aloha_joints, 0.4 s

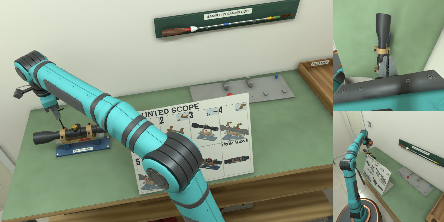R joints -44 19 68 0 92 115, 627 551 1028, 0 0 -100, 95 32 0, 4. Base. Camera -147 204 1757, 70 -6 -72, -15 -99 -7
[-0.771, 0.339, 1.187, 0.003, 1.610, 2.013, 0.03, 0.000, 0.000, 0.000]

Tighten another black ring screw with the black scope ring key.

[-0.772, 0.342, 1.168, 0.000, 1.628, 2.421, 0.04, 0.000, 0.000, 0.000]
